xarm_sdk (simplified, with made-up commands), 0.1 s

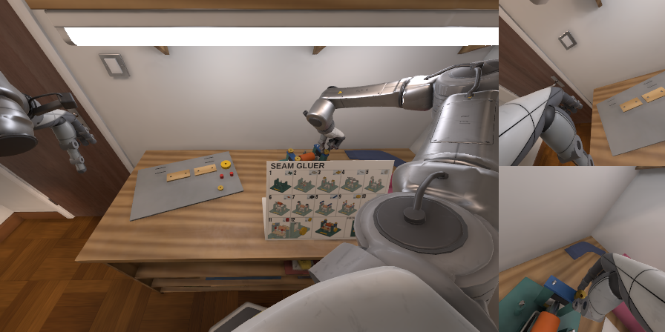R 483 -656 147, 0 0 -100, -24 -97 0, 7, tips 16 35 134, 18 68 135, 7 48 68, -11 46 60. L 635 150 361, 0 0 -100, -100 0 0, 104, tips 9 10 133, 25 -112 135, 6 -113 135, -11 -113 131. Base. Head -30 44. Camera 127 -43 649, 62 -36 -70, -50 -86 0
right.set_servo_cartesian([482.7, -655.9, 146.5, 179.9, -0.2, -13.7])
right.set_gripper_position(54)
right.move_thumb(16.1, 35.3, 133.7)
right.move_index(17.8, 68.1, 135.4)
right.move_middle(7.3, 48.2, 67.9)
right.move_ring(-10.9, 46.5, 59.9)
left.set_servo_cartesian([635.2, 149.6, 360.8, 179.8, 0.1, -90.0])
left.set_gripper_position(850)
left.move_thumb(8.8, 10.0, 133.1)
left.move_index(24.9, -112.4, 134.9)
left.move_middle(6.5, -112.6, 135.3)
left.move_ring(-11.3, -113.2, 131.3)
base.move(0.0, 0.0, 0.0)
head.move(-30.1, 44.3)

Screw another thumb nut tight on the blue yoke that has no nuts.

right.set_servo_cartesian([480.7, -655.8, 146.9, 180.1, -0.1, -14.8])
right.set_gripper_position(0)
right.move_thumb(21.7, 77.6, 110.4)
right.move_index(25.5, 24.3, 110.6)
right.move_middle(7.3, 48.2, 67.8)
right.move_ring(-10.8, 45.6, 60.5)
left.set_servo_cartesian([635.2, 149.9, 360.9, 179.9, 0.0, -90.0])
base.move(0.1, 0.1, 0.0)
